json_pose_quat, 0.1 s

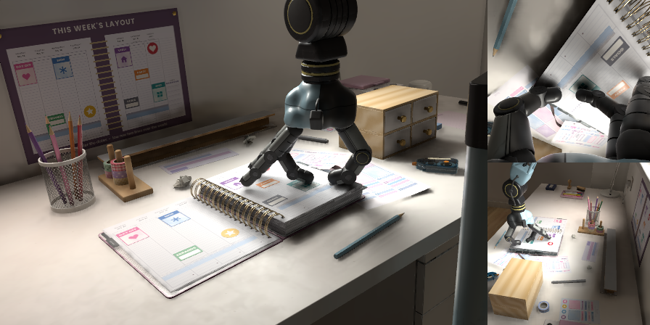R 318 -240 31, 3 1 -100, 90 44 3, 23, tips 0 -24 158, 30 122 159, 0 22 160, -30 123 158. Base. Camera -101 385 361, 65 -68 -36, -74 -66 -9
{"arm": {"position": [0.318, -0.240, 0.031], "rotation": [0.012, 0.527, 0.850, 0.011], "gripper": 0.023, "thumb": [0.000, -0.024, 0.158], "index": [0.030, 0.122, 0.159], "middle": [0.000, 0.022, 0.160], "ring": [-0.030, 0.123, 0.158]}, "base": [0.000, 0.000, 0.000]}

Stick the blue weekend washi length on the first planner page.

{"arm": {"position": [0.319, -0.238, 0.030], "index": [0.030, 0.125, 0.156], "middle": [0.000, 0.023, 0.161], "ring": [-0.030, 0.126, 0.157]}}
